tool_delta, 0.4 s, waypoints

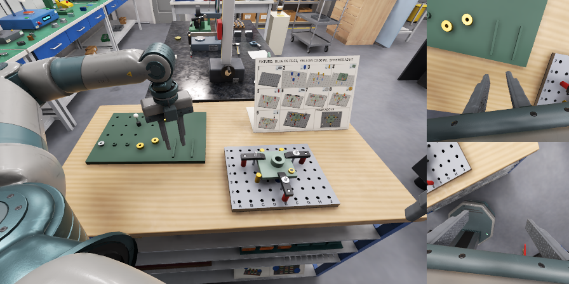R 429 349 126, 0 100 0, 86 0 -51, 128. L -122 445 440, 1 100 0, 93 -1 37, 37. Base. Head 31 45. Camera 573, 0 71 71, 100 0 0

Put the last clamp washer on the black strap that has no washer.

R500500500 L607367500500500482500 B500500500
